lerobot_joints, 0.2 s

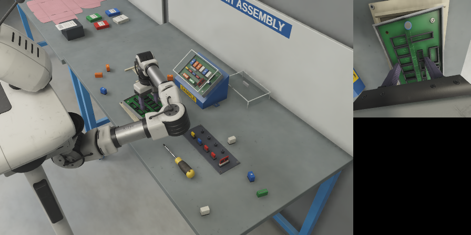R joints 31 103 -86 111 -77 89 165, 650 200 47, 0 0 -100, -99 -10 0, 63. Torso joints 555. Base. Camera 111 -853 1044, 40 62 -68, 83 -55 -1
{"j1.pos": 31.0, "j2.pos": 102.9, "j3.pos": -85.9, "j4.pos": 111.5, "j5.pos": -76.6, "j6.pos": 89.1, "j7.pos": 164.9, "grip.pos": 57, "t1.pos": 554.8, "forward.pos": 0.0, "left.pos": 0.0, "turn_left.pos": 0.0}

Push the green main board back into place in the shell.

{"j1.pos": 31.0, "j2.pos": 103.0, "j3.pos": -85.8, "j4.pos": 111.5, "j5.pos": -76.5, "j6.pos": 89.1, "j7.pos": 164.9, "grip.pos": 48, "t1.pos": 554.8, "forward.pos": 0.1, "left.pos": 0.0, "turn_left.pos": 0.0}
